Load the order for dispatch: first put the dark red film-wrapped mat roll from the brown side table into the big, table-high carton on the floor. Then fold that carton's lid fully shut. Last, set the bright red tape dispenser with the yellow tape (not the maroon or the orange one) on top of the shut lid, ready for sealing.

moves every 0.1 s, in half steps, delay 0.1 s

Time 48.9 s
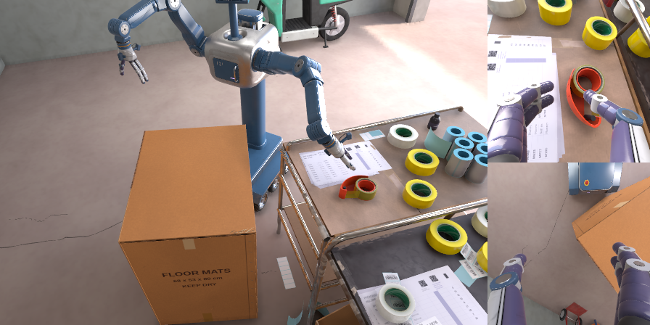C543 R358707624500600500587500450126t500425646i512574647m488574647e404643696 L604756516567574497510488401045t500532645i512470647m488469647e563686598

L530520506500512488500
hold
hold
hold
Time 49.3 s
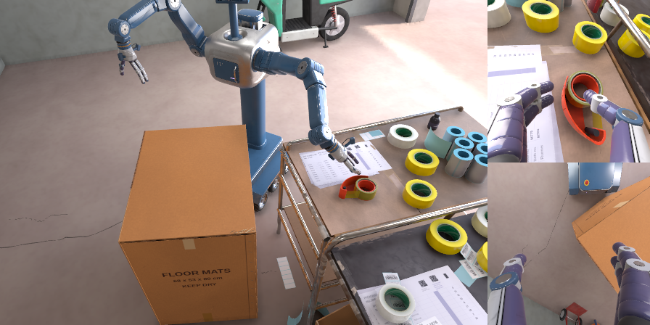C543 R358707623500600500587500450126t500425646i512574647m488574647e404643696 L609760515571570492501487401045t500532645i512470647m488469647e567689599

L514516509498498500500
L525536505496496499500
L533546504496496499500
L535546503496496501500
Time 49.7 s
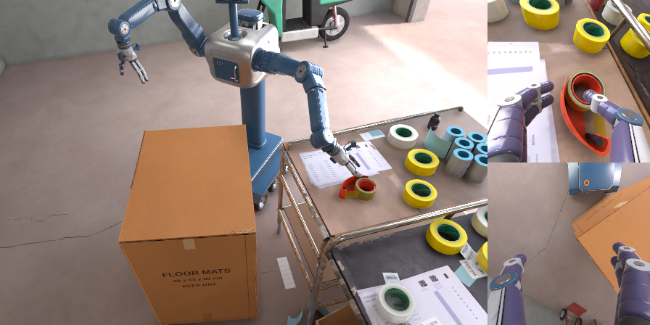C543 R358707624500600500587500450126t500425646i512574647m488574647e404643696 L612766514572569492503485401045t500532645i512470647m488469647e566692597

L534538507496496501500
L526530509496498499500
L523524512
L516516511
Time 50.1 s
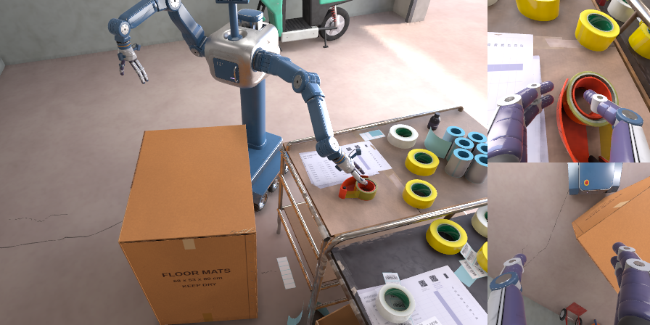C543 R358707624500600500587500450126t500425646i512574647m488574647e404643696 L619775513572569491505483402045t500531645i512470647m488469647e563700594

L509506513
hold
hold
hold
